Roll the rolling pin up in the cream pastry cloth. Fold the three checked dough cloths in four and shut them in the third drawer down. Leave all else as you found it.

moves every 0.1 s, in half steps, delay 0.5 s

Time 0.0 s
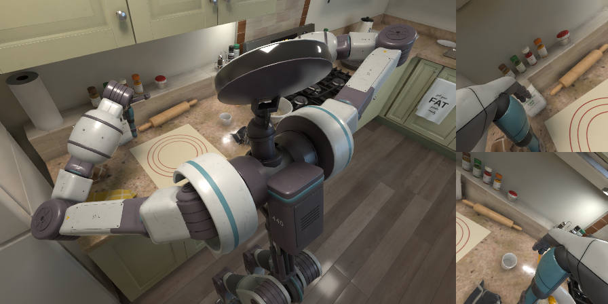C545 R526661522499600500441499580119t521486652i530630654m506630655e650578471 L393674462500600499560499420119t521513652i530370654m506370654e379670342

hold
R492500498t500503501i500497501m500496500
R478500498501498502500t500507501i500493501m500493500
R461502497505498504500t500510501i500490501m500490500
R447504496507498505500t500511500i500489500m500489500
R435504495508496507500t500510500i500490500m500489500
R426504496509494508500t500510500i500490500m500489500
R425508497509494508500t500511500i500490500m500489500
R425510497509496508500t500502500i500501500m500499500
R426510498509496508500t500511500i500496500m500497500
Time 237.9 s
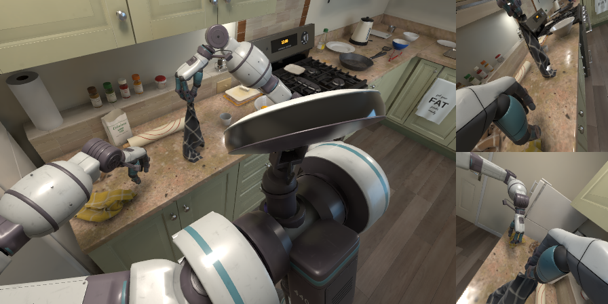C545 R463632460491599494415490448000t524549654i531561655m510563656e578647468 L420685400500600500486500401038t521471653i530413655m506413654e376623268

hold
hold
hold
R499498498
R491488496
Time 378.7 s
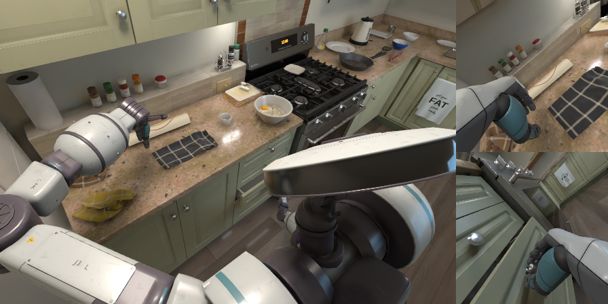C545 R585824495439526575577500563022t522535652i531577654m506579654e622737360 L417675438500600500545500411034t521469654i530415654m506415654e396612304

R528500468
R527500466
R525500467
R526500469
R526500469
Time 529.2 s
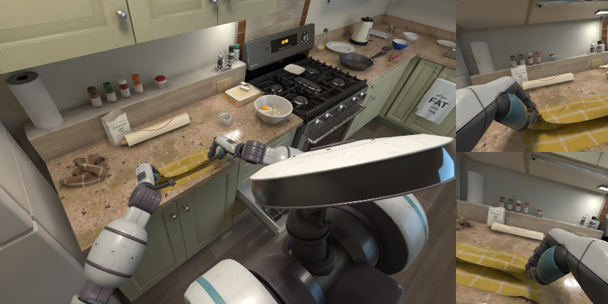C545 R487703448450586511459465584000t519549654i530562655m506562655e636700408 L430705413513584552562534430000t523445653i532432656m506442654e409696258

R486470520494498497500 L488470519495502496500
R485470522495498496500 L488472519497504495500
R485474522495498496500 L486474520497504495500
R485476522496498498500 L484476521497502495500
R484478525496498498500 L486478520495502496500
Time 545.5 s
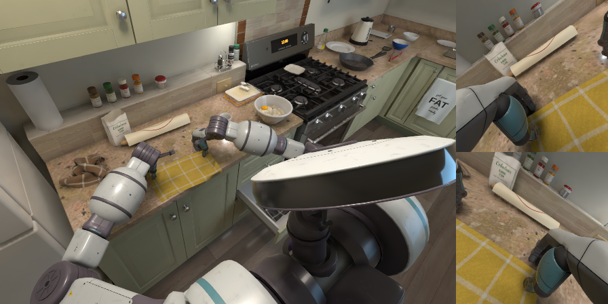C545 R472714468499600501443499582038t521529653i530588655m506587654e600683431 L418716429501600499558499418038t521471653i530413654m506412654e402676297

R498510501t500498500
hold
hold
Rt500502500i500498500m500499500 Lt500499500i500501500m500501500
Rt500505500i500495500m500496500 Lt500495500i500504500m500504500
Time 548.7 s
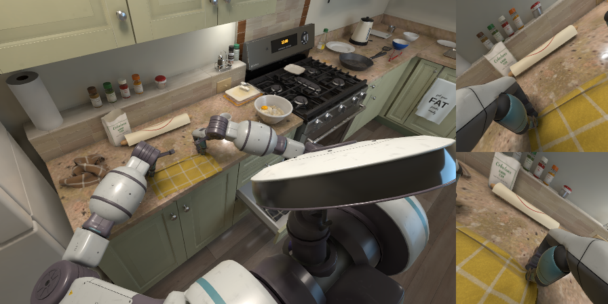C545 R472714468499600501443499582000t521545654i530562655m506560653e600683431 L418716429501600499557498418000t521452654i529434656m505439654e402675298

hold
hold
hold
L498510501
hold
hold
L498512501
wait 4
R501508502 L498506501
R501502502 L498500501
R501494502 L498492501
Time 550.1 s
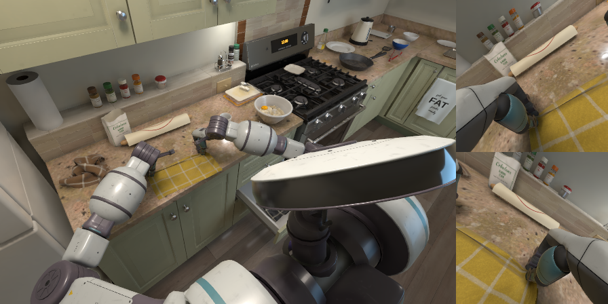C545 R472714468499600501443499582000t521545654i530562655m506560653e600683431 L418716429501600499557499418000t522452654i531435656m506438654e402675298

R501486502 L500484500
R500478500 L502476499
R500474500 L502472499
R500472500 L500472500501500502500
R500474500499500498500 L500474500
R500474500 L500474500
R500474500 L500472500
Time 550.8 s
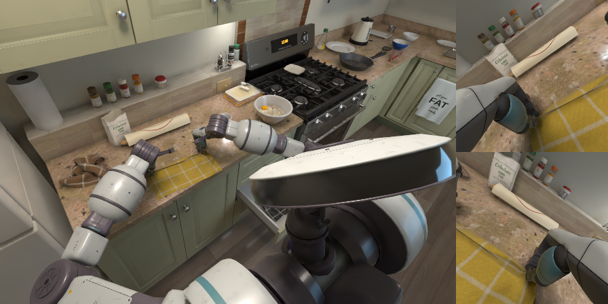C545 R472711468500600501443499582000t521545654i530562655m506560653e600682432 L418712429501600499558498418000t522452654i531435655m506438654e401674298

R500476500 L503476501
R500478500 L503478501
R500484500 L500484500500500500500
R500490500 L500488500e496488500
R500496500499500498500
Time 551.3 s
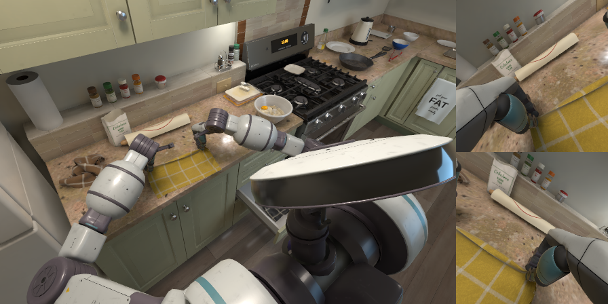C545 R472704468500600501443500582000t521545654i530562655m506560653e599680433 L418706429500600499558499418000t522452654i531435655m506438654e401672299

L500498500
R500502500
hold
hold
R498496504 L498496504
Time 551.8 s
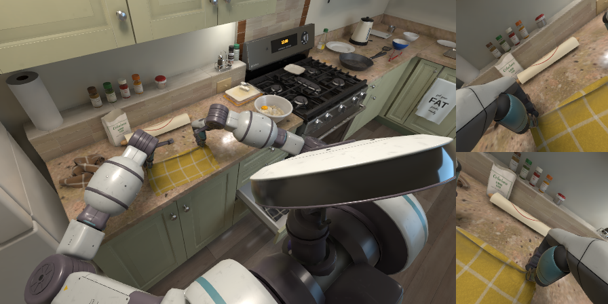C545 R472700468500600501443500582000t521545654i530562655m506560653e598678434 L418701429500600499558499418000t522452654i531435655m506438654e400670300

R495490507500498500500 L497490506
R492482514 L495482512
R490476519 L493478516500498500500
R488472523500498500500 L490472519
R486470524e484478512 L489472520500498500500
R484470525 L489468520500498500500
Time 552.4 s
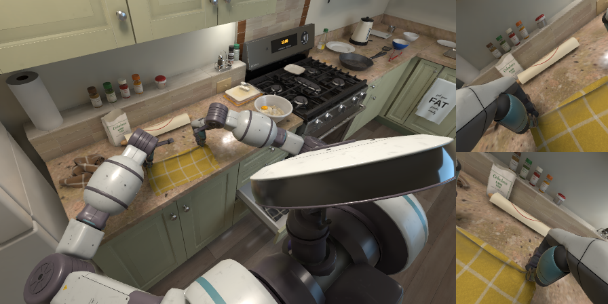C545 R471699469501600500443500582000t521545654i530562655m506560653e597678435 L417700430500600499558499418000t522452654i531435655m506438654e400669300

R485468527500498500500 L489468520
R484470525 L487468521500498500500
R484468525501498502500 L485468522
R484468525 L485468522501498502500
R483466523501498502500 L487470521501498502500
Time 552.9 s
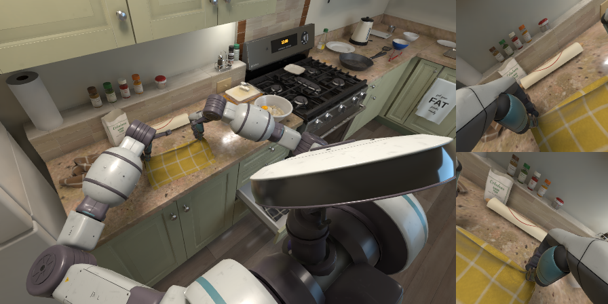C545 R468692474501600500442500581000t521545654i530562655m506560653e594674436 L415694434500600499559499419000t522452654i531435655m506438654e400666304

R483468523 L486468520e501476518
R483468523503500501500 L484466521503498501500e500474516
R483470523 L482468522
R482470522503500501500 L482470522503500501500
R483468523502500503500 L483468523
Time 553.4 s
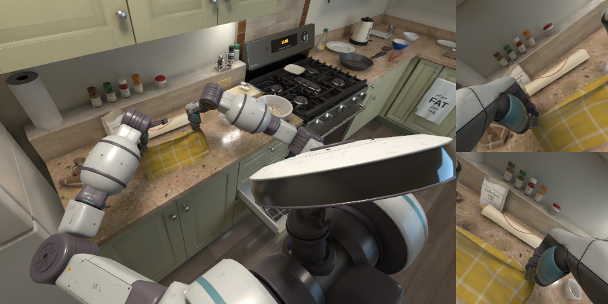C545 R464684480500600500440500580000t521545654i530562655m506560653e588670439 L412685440500600499560500420000t522452654i531435655m506438654e401662310

R483468523 L483470523502500503500
R484470521503500501500 L485470522
R486474520503500501500 L486474520
R490482515 L487480514503500501500
R493486511 L492486509
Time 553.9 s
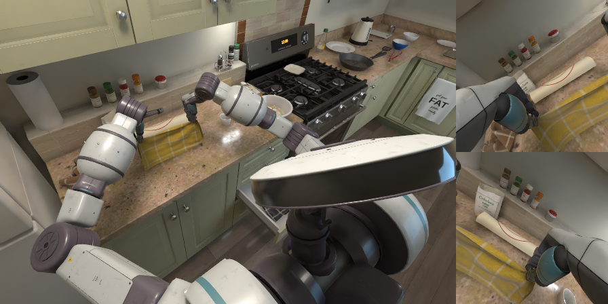C545 R459675487499600502440498580000t521545654i530562655m506560653e581664440 L407676446500600501560501420000t522452654i531435655m506438654e402655316

R496492505 L496490505
hold
hold
hold
hold
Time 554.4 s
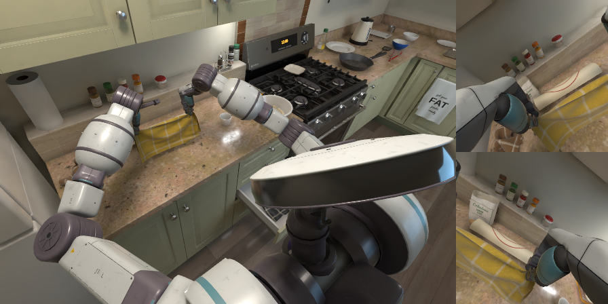C545 R456669491499600503440497580000t521545654i530562655m506560653e576660441 L404670451498600502560503420000t522452654i531435655m506438654e403652320

R502506496501500502500 L501506497501500502500
R505512493504500502500 L505514493504500502500
R509520488505500504500 L509522488505500504500
R512522484506500503500e531516498 L512522484505500504500
R514526480507500505500 L515526482506500503500
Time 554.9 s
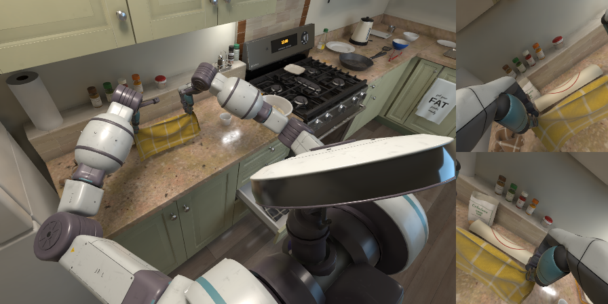C545 R456668492498600503440497580000t521545654i530562655m506560653e576660441 L403669451498600503560503420000t522452654i531435655m506438654e403651320

R517526477507500505500 L518526478507500505500e488520467
R520524475506500506500 L519522473507500505500
R523518471506500506500 L523520471507500505500
R523518468506500506500 L522518469507500505500
R523516468507500505500 L523516468506500506500
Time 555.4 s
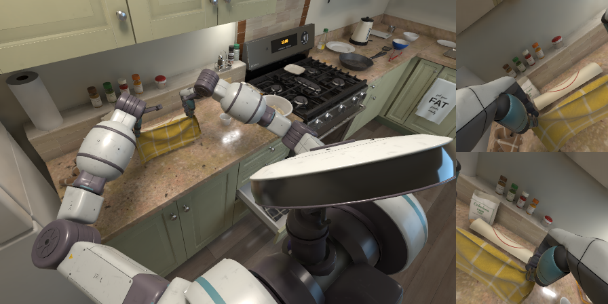C545 R458673489496600507440492580000t521545654i530562655m506560653e580663441 L405674448495600506560508420000t522452654i531435655m506438654e402655317

R523516468507500505500 L523516468506500506500
R523516468507500505500 L523516468507500505500
R523518468506500503500 L523518468506500503500
R522518469505500504500e541510491 L522520469505500504500
R520522470506500506500 L521522472506500506500
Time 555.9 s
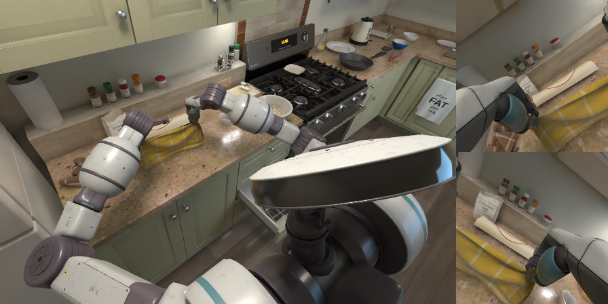C545 R463678481490598514441483579000t521545654i530562655m506560653e593671438 L411679441490599514559517421000t522452654i531435655m506438654e399662306

R522524474507500505500 L520524475507500505500
R520528475507500505500 L520528475507500505500e497518470
R518526476507500505500 L518528476507500505500e498516471
R518528476507500505500 L518528476508500507500e500518472
R517530474507500505500 L518530476508500507500
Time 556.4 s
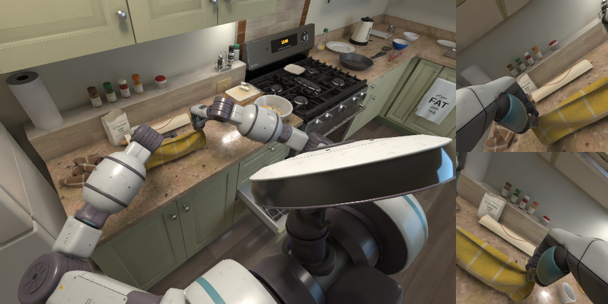C545 R469682474485597520442475577000t521545654i530562655m506560653e603675435 L417684433485597520558525423000t522452654i531435655m506438654e398667298

R518530476507500505500 L518530476507500505500
R518532476507500505500 L517532477506500506500
R517532477507500505500 L517530477506498506500
R517532477508500507500 L517532477507500505500
R518530476507500508500 L518532476507500505500
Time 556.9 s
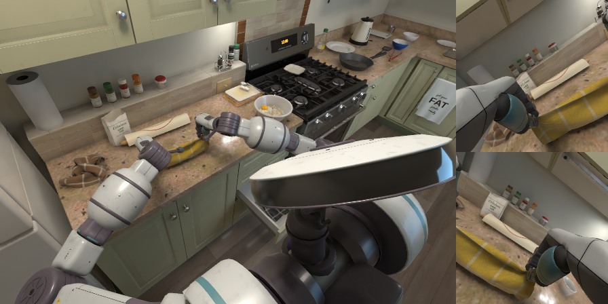C545 R474690467480594527443466575000t521545654i530562655m506560653e612680431 L422691427480594527557534425000t522452654i531435655m506438654e398672290

R518530476506500506500 L518530476508500507500
R518528476507500505500 L518530476508500507500e506518474
R518530476507500505500 L517530477507500505500e504516475
R517530477507500505500 L517530477507500505500e507518475
R517530477507500505500 L518530478506500506500
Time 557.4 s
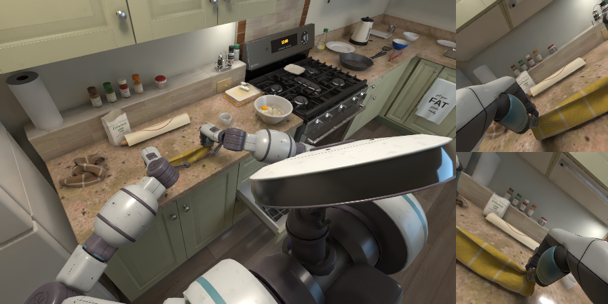C545 R478698461475591534446458573000t521545654i530562655m506560653e621685426 L426699421476591533555541427000t522452654i531435655m506438654e400679283

R515528478507500505500e527508482 L516528479506500506500
R514526480505500504500e523506484 L514526480505500504500
R511520487504500502500 L512522484504500502500
R507516489504500502500 L506516490504498502500
R504508495
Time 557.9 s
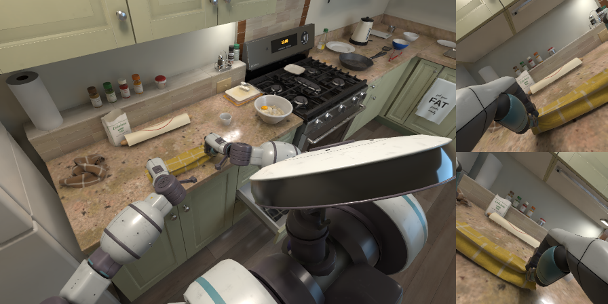C545 R482704456471588539448452570000t521545654i530562655m506560653e627688422 L430705415471588539553548430000t522452654i531435655m506438654e401683277

L502502499
hold
hold
hold
hold
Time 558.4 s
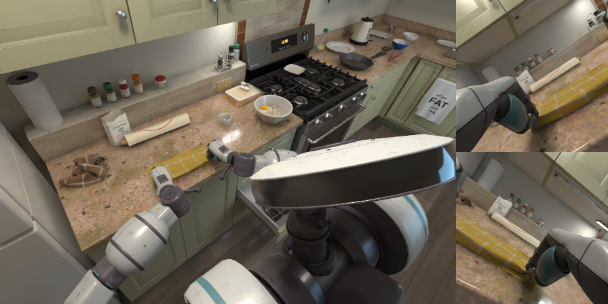C545 R485710452468585543449447568000t521545654i530562655m506560653e632691417 L433711411468585542552553432000t522452654i531435655m506438654e403687272

R501500497503500501500 L501500497503500501500
R502502496505500504500 L502502496505502504500
R506504494507500505500 L503504494508500507500
R508502493511500507500 L505502493511500507500
R507504492512500509500 L506504490512500509500
R507504492513500511500 L506504490513500511500
R507506492513500511500 L506506490516500512500
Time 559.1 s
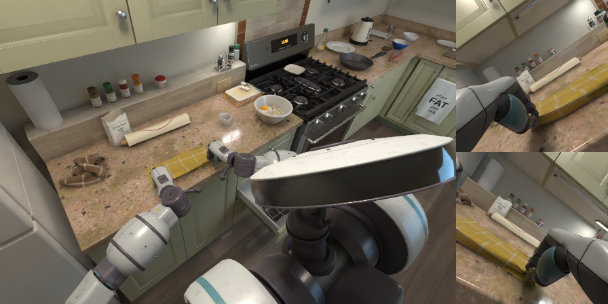C545 R485709452468584543449446567000t521545654i530562655m506560653e633691417 L433711411468585543551553433000t522452654i531435655m506438654e403688272

R508506491515500510500 L507506492516500512500e506512483
R507506492515500510500 L507504492513500511500
R507506492512498509500 L505504493512500509500
R506504494508500507500 L505506493508500507500
R504502495507500505500 L502502495507500505500
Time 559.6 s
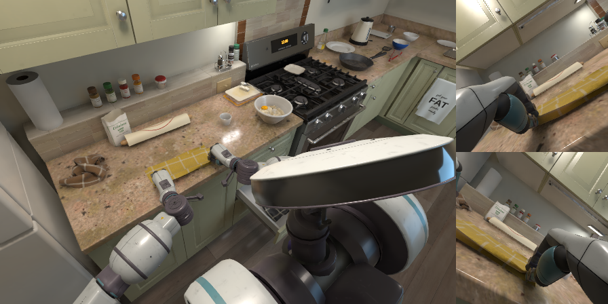C545 R487710451463578550453437562000t521545654i530562655m506560653e636694413 L434711410462578550547563438000t522452654i531435655m506438654e405691268

hold
hold
L500500500
hold
hold
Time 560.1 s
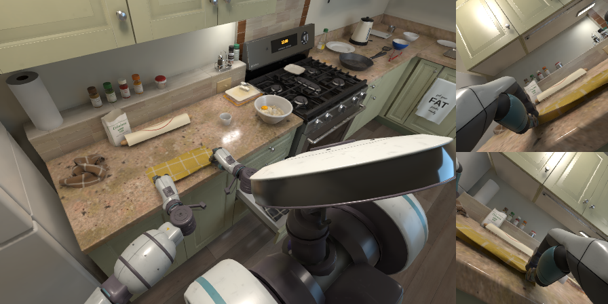C545 R488710449456569558459427555000t521545654i530562655m506560653e640697408 L435712408456568558541573445000t522452654i531435655m506438654e407694264

R500498500t504532487i499483492m500497497 Lt503472488i498518492m500505496
R502498499t502510495i500504500m499511500 L502498499t501494496i499500497m500492499
R502496496t501491499i500518500m499522502e503494505 L501494497t499512499i499484500m500487499
R502494496t501485499i499520500m500519501 L502492496t499517500i499481501m500480501
R502492496t500481501i500521500m500516502 L504492495t499520501i500482500m500482501
R503492494t500491500i500509499m500506500 L504494495t500510501i500493499m500490501
R505492493i500502499 L503494494t500502500i500499499
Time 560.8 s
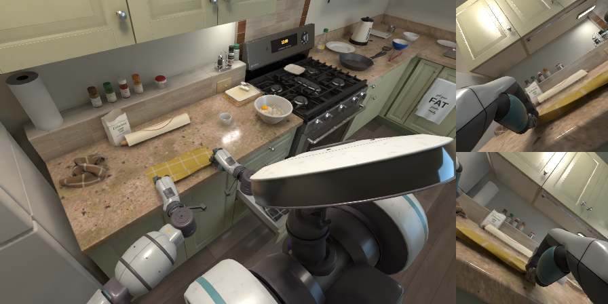C545 R489710448456567559459426553000t521545654i530563655m506561653e640698407 L435712408456567559540574447000t522452654i531434655m506438654e407694264

R505492493t500501500i500498500 L505492493i500501500
R505494493 L505492493
R505494493 L505492493
R504494495 L503494494
R504494495 L504494495
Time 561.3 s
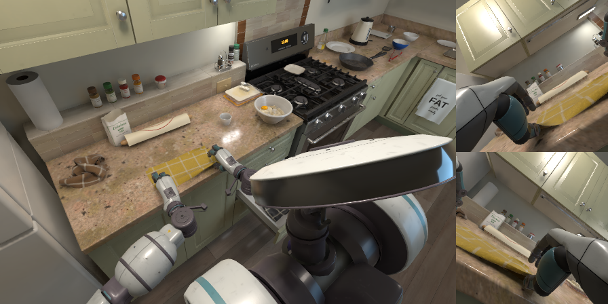C545 R489709447456567559459426553033t521531653i530586654m506584654e641697408 L436710406456567560540574447033t521469653i530415654m506416654e407694263

R504494495 L504496495
R502496496
L502498499
R500500500
hold
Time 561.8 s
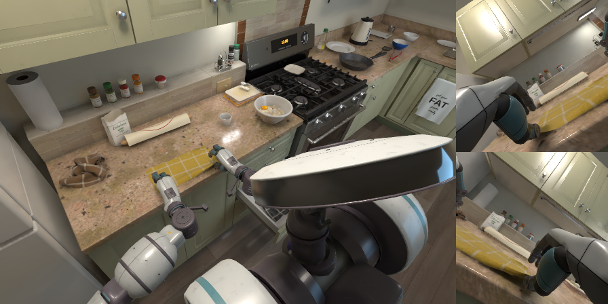C545 R491707446456567559459426553031t521532653i530584655m506584654e642696407 L437708405455567559540574447031t521468653i530416655m506416654e407694262

hold
R505490493 L507492492
R512480484 L512482484e494490494
R517470477 L517470477e492488493
R520464475 L517464474500502500500e492488493
R515462482497494495500 L514462480495508498500e483478491
R508460493492486491500 L504458491489514497500e474458491
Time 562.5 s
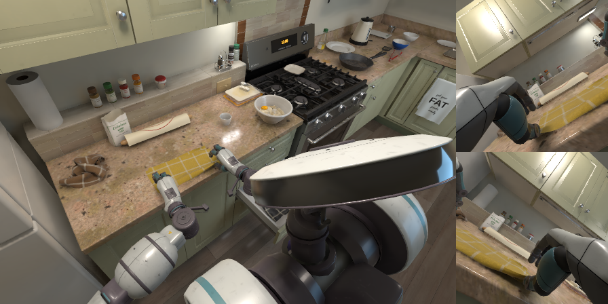C545 R491706445456567559459426553031t521532653i530584655m506584654e643696407 L438707404455567559540574447031t521468653i530416655m506416654e407694262

R502460503489480485500 L496458500482520496500e465438487
R501464506487474482500 L495462503478524494500e461428483
R502462508486472480500 L491460505477528492500e461420483
R502464508485472478500 L490462506476528490500e461418483
R503466510484472479500 L485464511476530490500e464416486
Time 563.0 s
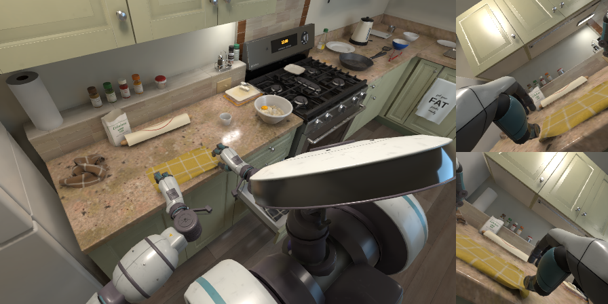C545 R495697440455569557456427553031t521532653i530584655m506584654e647688411 L442699399458568560539573444031t521468653i530416655m506416654e403688260

R503466514485472481500 L483466514477530492500e469418490
R504470519485472481500 L479468519477528492500
R500472521485470481500 L474470524476528490500
R499472523485470481500 L470472533476530490500
R499476526485472481500 L464474539477528492500
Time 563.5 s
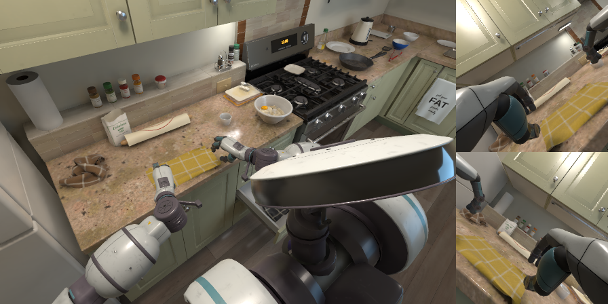C545 R495689441458581540434442548031t521532653i530584655m506584654e652666420 L441690400474581552527558423031t521468653i530416655m506416654e393669257

R497482527486474483500 L462478542479526491500
R494486526488478484500 L460482543482524492500
R494490522490482487500 L466486538485518494500e492458534
R494494515492486491500e478490515 L475490528490512494500
R499496507e491490508 L486494515494506497500
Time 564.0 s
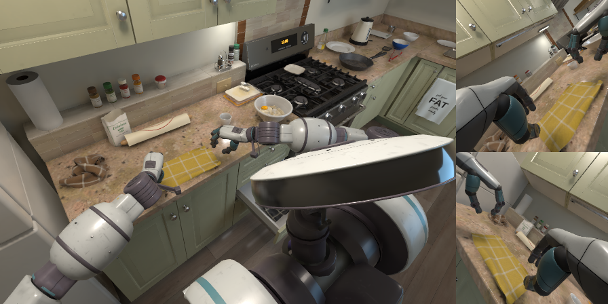C545 R496682444465592519415461534031t521532653i530584655m506584654e652651426 L436683405491592539509539408031t521468653i530416655m506416654e388651260

R501496502499498498500
R502500499
hold
hold
hold
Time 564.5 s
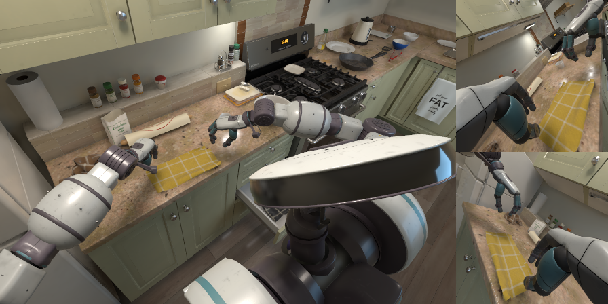C545 R495680449475597506406474522031t521532653i530584655m506584654e647647430 L428680414502596526495526404031t521468653i530416655m506416654e386641267

hold
hold
R493500495499496498500t500496500i500504500m500504500 L502500508500506500500t500504500i500496500m500496500
R484500488499490498500t500493500i500507500m500507500 L504500519498512501500t500508500i500493500m500493500
R472502484500486496500t500490500i500510500m500510500 L505502529495518503500t500511500i500490500m500490500
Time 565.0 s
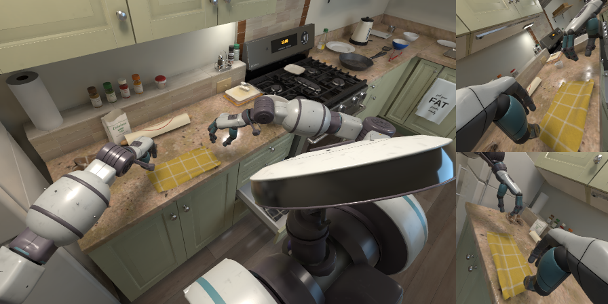C545 R496679449475597506406474522031t521532653i530584655m506584654e647647430 L428679414502597526495526404031t521468653i530416655m506416654e386642267

R466506480501482493500t500492500 L509504536492522502500
R459508477500478491500 L512508541490526503500
R457508476500476491500 L514510545490530503500
R456510475500476491500 L515510547490532503500
R456514475500474491500 L517512546490532503500
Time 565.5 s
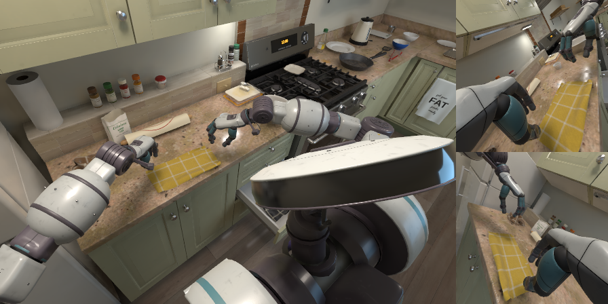C545 R494679447476597505405475517041t521528653i530589655m505589654e644648431 L428679416503597525489525404041t521473653i530411655m506411654e386641271

R457516476500474491500 L520516544491530505500
R458518478500476491500e436508518 L522518543491530505500e520502572
R458518478501476493500 L523520540490530503500e523502572
R458518478501474493500 L524520539490532503500e525504573
R460524479503474494500 L528524537493532504500
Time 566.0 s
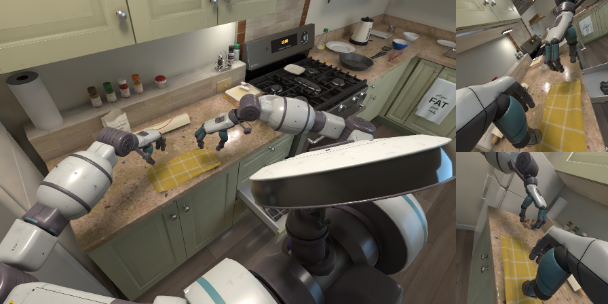C545 R483682441483599501401483498053t521521653i530594655m505594654e628653437 L432682427505599515464516408053t521479653i530406655m506405654e389641289

R460528481506474494500 L529528539496530505500
R460534481510474497500 L531536538496530505500
R460540481510474497500 L531544535494530506500
R464542486510478497500 L530546533494528506500
R469538490508480498500 L528544530496526505500
